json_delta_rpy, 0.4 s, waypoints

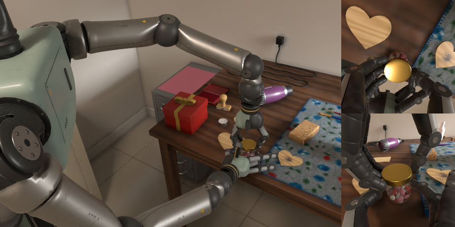R 637 169 38, 61 76 -25, 78 -62 0, 47, tips 0 -33 145, 23 99 132, 0 31 147, -23 99 132. L 644 177 72, -1 0 -100, 90 -44 -1, 52, tips 0 35 145, 23 -30 146, 0 -35 147, -23 -30 146. Camera 356 -686 879, 3 81 -59, 99 -11 -11

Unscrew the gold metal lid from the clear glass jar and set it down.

{"right": {"position": {"x": 0.3, "y": -0.2, "z": -0.1}, "grip": 0.23, "thumb": {"thumb_x": 0.0, "thumb_y": 30.2, "thumb_z": -10.5}, "index": {"index_x": 0.0, "index_y": -8.9, "index_z": 6.6}, "middle": {"middle_x": 0.0, "middle_y": -44.2, "middle_z": -19.9}, "ring": {"ring_x": 0.0, "ring_y": -8.9, "ring_z": 6.6}}, "left": {"position": {"x": -0.7, "y": 0.7, "z": -0.9}, "rotation": {"roll": -0.1, "pitch": 0.1, "yaw": 8.2}, "grip": 0.27, "thumb": {"thumb_x": 0.0, "thumb_y": -31.8, "thumb_z": -10.9}, "index": {"index_x": 0.0, "index_y": 15.2, "index_z": -3.5}, "middle": {"middle_x": 0.0, "middle_y": 22.4, "middle_z": -5.3}, "ring": {"ring_x": 0.0, "ring_y": 15.6, "ring_z": -3.6}}}
